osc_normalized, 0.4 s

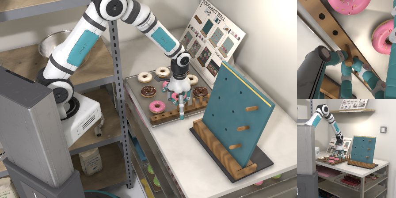R 495 -271 74, 0 0 -100, 81 -58 0, 6, tips 0 -11 145, 99 -32 140, 8 11 146, -5 7 145, -100 -32 139. Base. Camera -563 -835 1146, 62 43 -66, 54 -84 -3

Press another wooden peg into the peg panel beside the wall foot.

[-0.087, -0.106, 0.328, -0.160, -0.132, 0.041, 0.78, 0.000, 0.000, 0.000, -0.024, 0.006, 0.013, -0.001, -0.006, -0.004, 0.000, 0.000, 0.000, 0.044, 0.015, 0.023, 0.000, 0.000, 0.000]
